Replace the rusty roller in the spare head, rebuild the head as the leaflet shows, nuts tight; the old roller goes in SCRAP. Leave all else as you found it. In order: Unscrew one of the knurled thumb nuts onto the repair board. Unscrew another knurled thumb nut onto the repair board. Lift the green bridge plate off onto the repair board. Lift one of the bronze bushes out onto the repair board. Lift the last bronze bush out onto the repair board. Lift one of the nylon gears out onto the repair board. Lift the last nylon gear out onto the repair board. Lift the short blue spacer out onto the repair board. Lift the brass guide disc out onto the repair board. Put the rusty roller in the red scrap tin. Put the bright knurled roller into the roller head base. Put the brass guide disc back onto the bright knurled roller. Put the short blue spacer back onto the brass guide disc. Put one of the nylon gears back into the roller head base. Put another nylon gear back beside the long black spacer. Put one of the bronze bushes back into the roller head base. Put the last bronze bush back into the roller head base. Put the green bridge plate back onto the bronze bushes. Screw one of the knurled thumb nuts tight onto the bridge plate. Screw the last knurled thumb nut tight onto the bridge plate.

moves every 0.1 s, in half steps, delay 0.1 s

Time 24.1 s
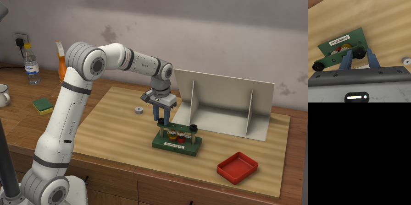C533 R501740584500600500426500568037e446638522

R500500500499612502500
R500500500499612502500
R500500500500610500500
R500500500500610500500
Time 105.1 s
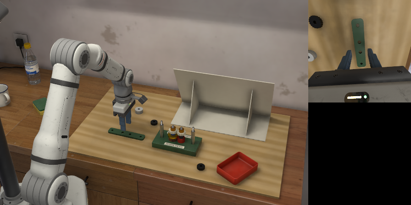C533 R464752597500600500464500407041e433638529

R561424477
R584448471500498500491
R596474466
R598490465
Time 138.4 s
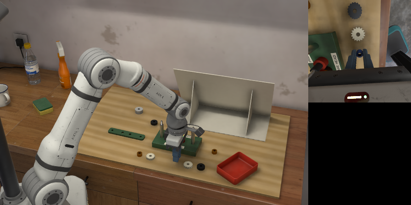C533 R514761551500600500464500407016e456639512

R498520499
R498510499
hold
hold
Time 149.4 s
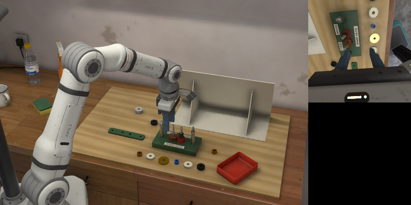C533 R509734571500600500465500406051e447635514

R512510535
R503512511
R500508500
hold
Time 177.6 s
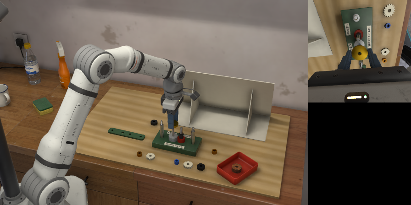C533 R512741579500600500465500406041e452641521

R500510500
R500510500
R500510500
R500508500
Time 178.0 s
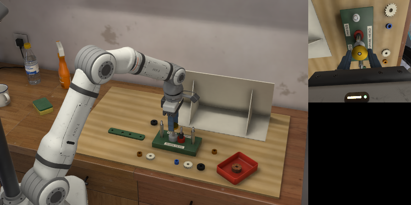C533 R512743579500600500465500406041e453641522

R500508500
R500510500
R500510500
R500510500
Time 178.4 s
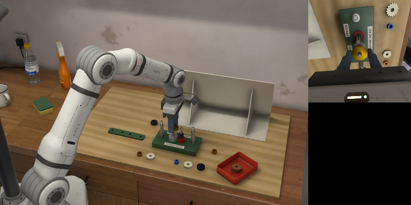C533 R512745579500600500465500406041e453642522

R501510498
R501510498
R500510500
R500510500
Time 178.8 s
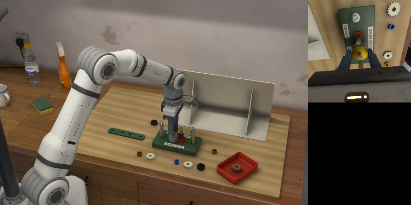C533 R512748579500600500465500406041e454643523

R500510500
R500510500
R500510500
R500508500
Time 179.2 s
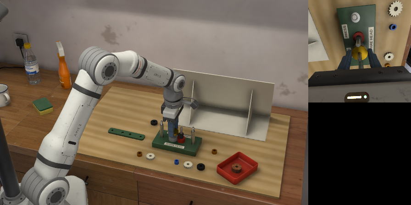C533 R512750579500600500465500406041e455643524

R500508500
R500510500
R500510500
R500510500
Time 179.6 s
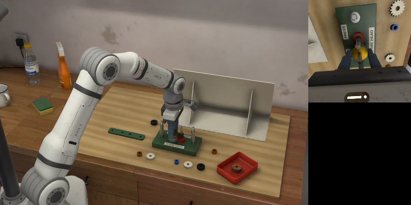C533 R512753579500600500465500406041e455644524

R501510498
R501508498
hold
hold
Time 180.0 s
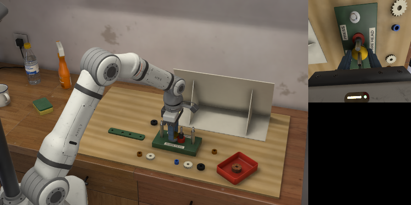C533 R512754579500600500465500406041e456645525

R500500500
hold
hold
hold
R500500500500500500510
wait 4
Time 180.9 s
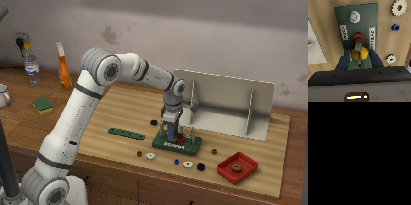C533 R512754579500600500465500406051e456645525

hold
R500486500
R500470500
R499442498
R499418496
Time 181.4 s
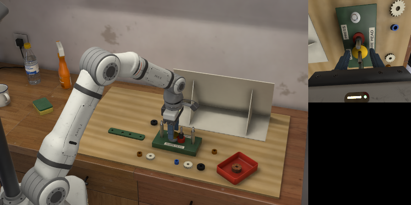C533 R512750579500600500465500406051e454642523

R500422485
R503442470500500500479
R505470441
R505492414
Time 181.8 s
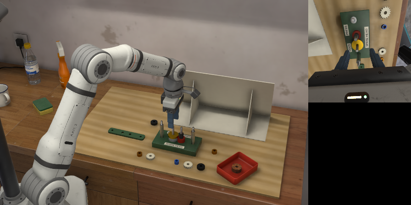C533 R512736576500600500465500406051e450638518

R505510401
R505524406
R504546430
R504566459
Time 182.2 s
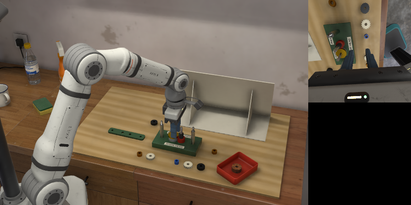C533 R513737556500600500465500406030e448633508

R501576482
R502572494
R500550500
R499526502
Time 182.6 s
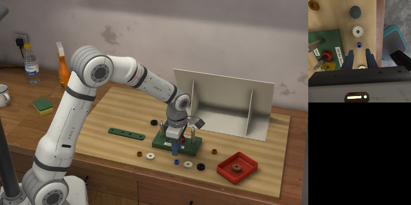C533 R514752550500600500465500406030e453636509

R499508502
hold
hold
R500510500500502500500
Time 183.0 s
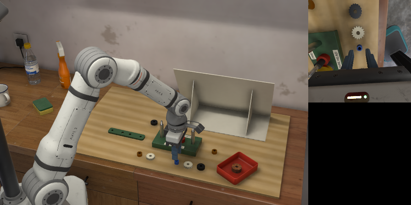C533 R514756551500600500465500406030e454637511

R500520500
R500532500
R500536500
R500530500
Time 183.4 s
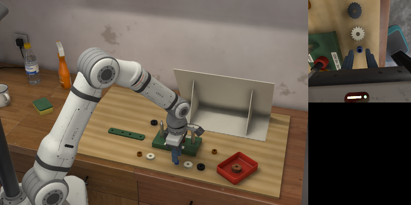C533 R514760551500600500464500407030e456639512

R500518500
hold
hold
R500500500500500500483
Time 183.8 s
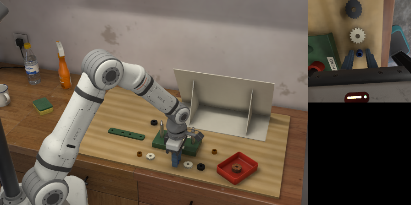C533 R514764551500600500464500407030e458641513

hold
hold
hold
hold
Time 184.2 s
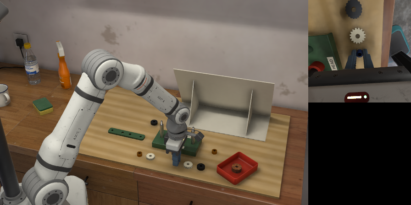C533 R514765551500600500464500407016e459641513

hold
R500484500500500500496
R500466500
R498438499
R499414502
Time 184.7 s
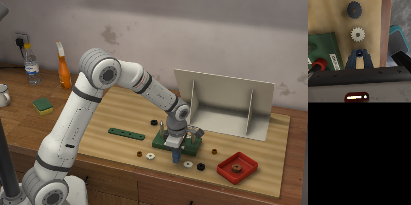C533 R514760551500600500464500407016e457639512

R498400514
R497404530
R496426555
R495452578
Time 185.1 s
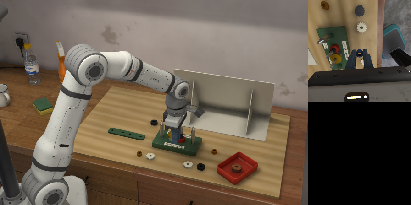C533 R513739555500600500464500407016e449634508

R493478592
R493496592
R495510574
R497520551
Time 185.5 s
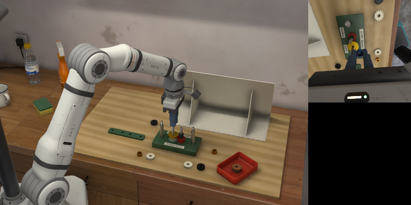C533 R512735575500600499464499407016e449637516

R499520525
R500516506
R500508500
hold
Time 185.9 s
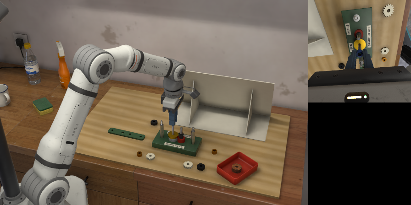C533 R512739579500600500464500407016e452640521

hold
hold
R499502498
R500506500
R500510500
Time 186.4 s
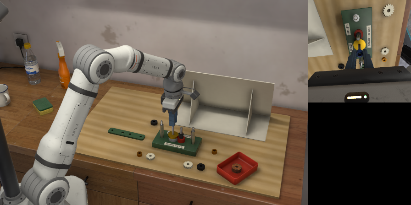C533 R512740579500600500464500407016e452640521

R500510500
R500510500
R500510500
R500510500
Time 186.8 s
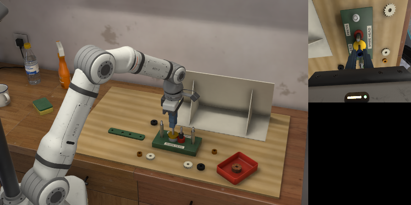C533 R512742579500600500464500407016e452641521

R500510500
R500510500
R500510500
R500508500
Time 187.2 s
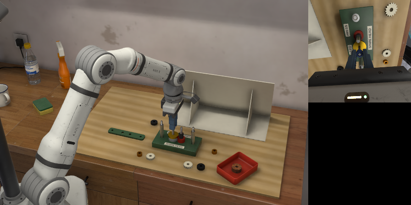C533 R512744579500600500464500407016e453642522

R500508500
R500510500
R500510500
R500510500
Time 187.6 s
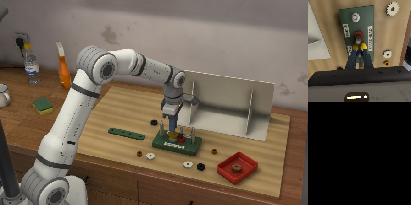C533 R512746579500600500464500407016e453642523

R501510498
R501510498
R500510500
R500512500
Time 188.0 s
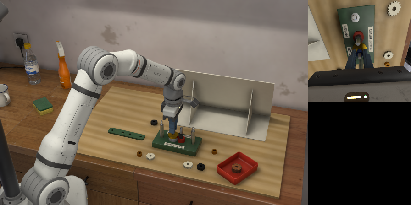C533 R512748579500600500464500407016e454643523

R500510500
R500510500
R500510500
R500510500
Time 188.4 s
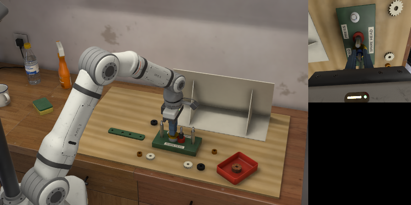C533 R512751579500600500464500407016e455644524

R500508500
R500506500
hold
hold
R500500500
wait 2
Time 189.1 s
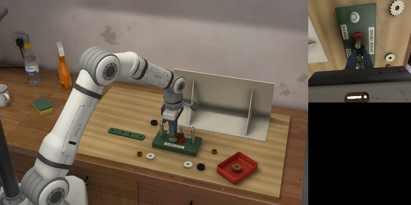C533 R512752579500600500464500407016e455644524

hold
R500500500500500500510
hold
hold
hold
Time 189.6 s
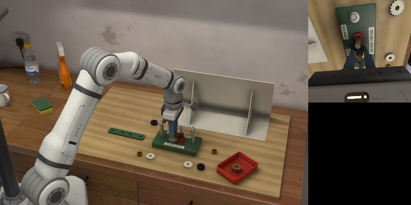C533 R512752579500600500464500407026e455644524

hold
hold
R500488500
R500470500
R500442500
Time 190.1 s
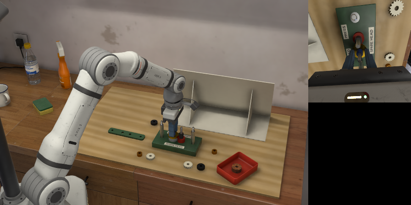C533 R512750579500600500464500407026e455644524

R497424497
R483432487
R468454474500498500519
R447476455
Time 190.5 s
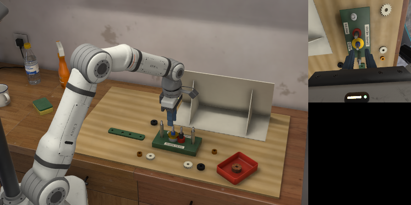C533 R510736577500600500464500407026e450639519

R431494439
R424510433
R429526439
R449548455
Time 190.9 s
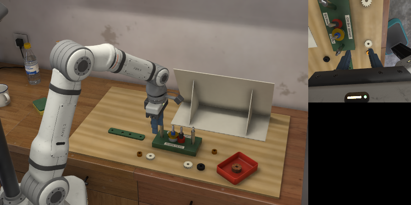C533 R495736565500600500465501406045e439631509

R470566474
R488576490
R497572497
R500550500
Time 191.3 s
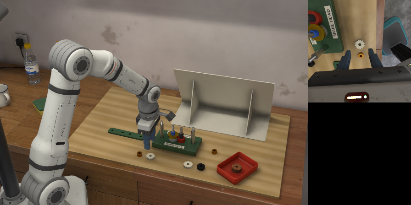C533 R489751560500600500465500406045e438630509

R500524500
R500508500
hold
R500500500
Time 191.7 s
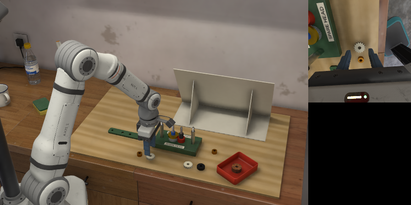C533 R489756560500600500465500406045e442633512

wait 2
R500508500
R500520500
R501532498
R501538498498502499500
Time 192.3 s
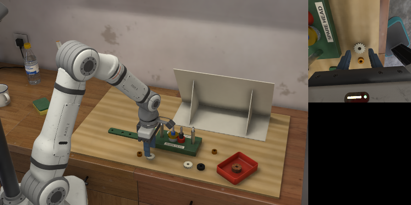C533 R489758560500600500465500406045e443633513

R502530501
R501518502500500500500
R500508500
hold
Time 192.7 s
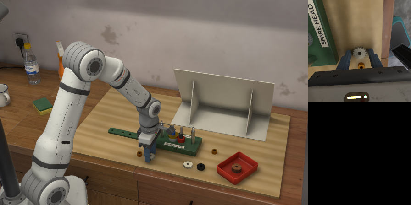C533 R489764560500600499464500407045e446636516

hold
R500498500500500500483
hold
hold
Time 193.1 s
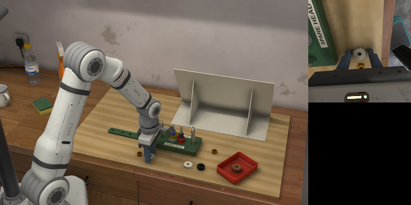C533 R489765560500600500464500407043e446636516

R500500500
R500500500500500500494
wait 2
R500486500
R500466500
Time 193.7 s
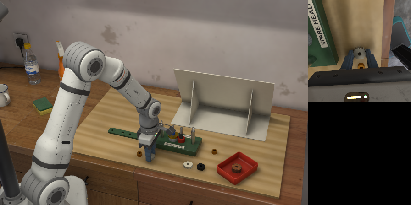C533 R489765560500600500464500407031e446636516

R500434500
R501410502
R510400509
R525404522
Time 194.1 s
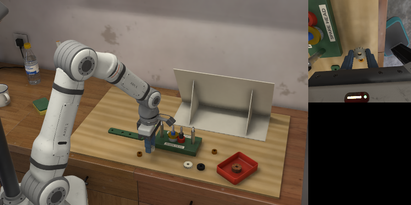C533 R489752560500600500464500407031e440631510

R547428539
R563456554
R573482564
R573496564
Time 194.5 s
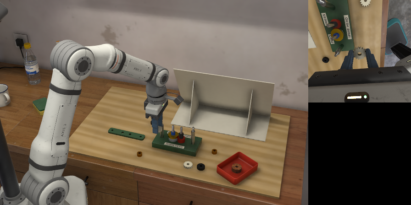C533 R499735568500600499464499407031e441632511

R558510549
R538518532
R518520516
R505516506
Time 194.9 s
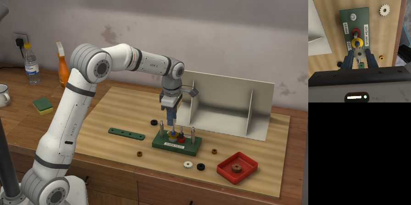C533 R511737578500600499464499407031e451639520

R500508500
hold
R500500500
hold
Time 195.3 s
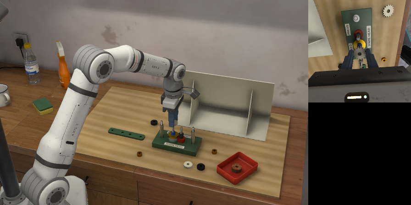C533 R512739579500600500464500407031e452640521

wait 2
R498504499
R498510499
R500512500
R500510500
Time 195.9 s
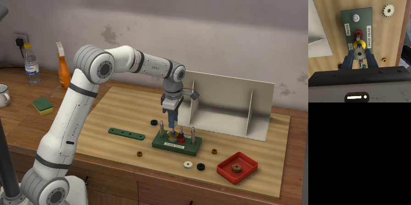C533 R512741579500600499464500407031e452641521

R500510500
R500510500
R500510500
R500508500
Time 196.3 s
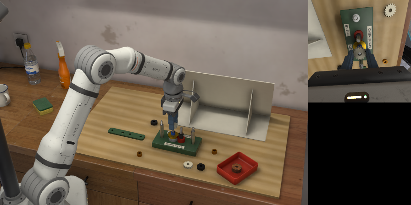C533 R512743579500600499464500407031e453641522

R500508500
R500510500
R500510500
R500510500
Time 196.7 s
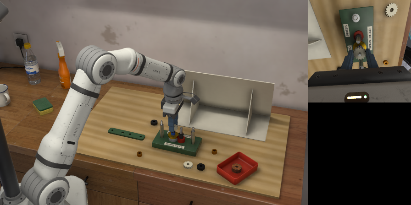C533 R512745579500600499464500407031e453642522

R500510500
R500510500
R500510500
R500510500
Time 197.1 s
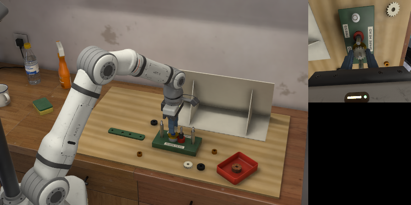C533 R512747579500600500464500407031e454643523

R500510500
R500508500
hold
R500506500
hold
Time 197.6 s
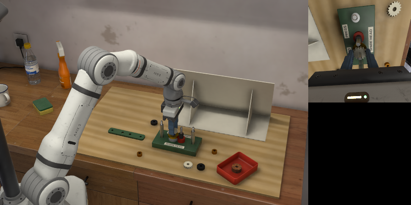C533 R512749579500600500464500407031e454643524

hold
R500500500
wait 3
R500500500500500500510
hold
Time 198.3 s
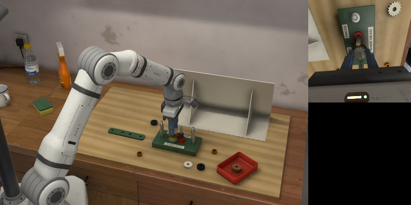C533 R512749579500600500464500407031e454643524

hold
hold
hold
hold
R500486500
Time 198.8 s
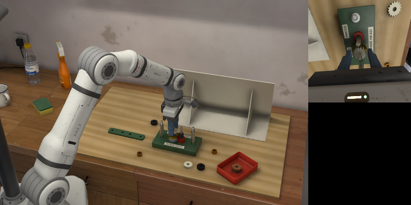C533 R512749579500600500464500407041e454643524

R501470498502500501500
R499448496
R501434490
R511446470
